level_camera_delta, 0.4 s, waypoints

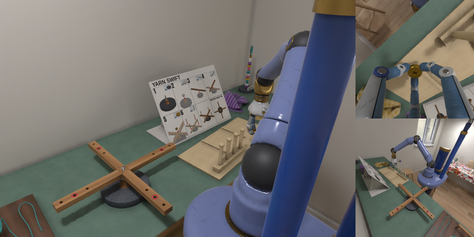R 347 580 979, -1 100 1, -90 -1 44, 25, tips 0 -20 146, 18 10 146, -19 10 146. Base. Camera 1471, 0 47 88, 100 -1 0

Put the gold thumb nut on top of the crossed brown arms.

R469433490518484495485t500519490i475486485m525487485 B500500500
